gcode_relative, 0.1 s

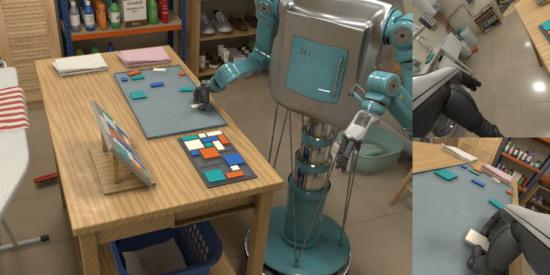R 217 -423 857, 27 -16 -95, -50 -86 0, 12, tips 17 27 106, 18 64 108, 6 44 74. L 361 252 1006, -3 0 -100, -100 0 3, 96, tips 15 12 123, 21 -106 124, 4 -106 125. Base. Camera 1524 619 1782, -67 -51 -54, -62 78 3

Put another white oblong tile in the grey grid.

T1 G91 G1 X-0.2 Y0.1 Z1.1 A0.0 B0.0 C0.0 S0.0
T1 M100 (thumb) 0.0 2.5 -0.4
T1 M100 (index) 0.1 -1.2 -0.2
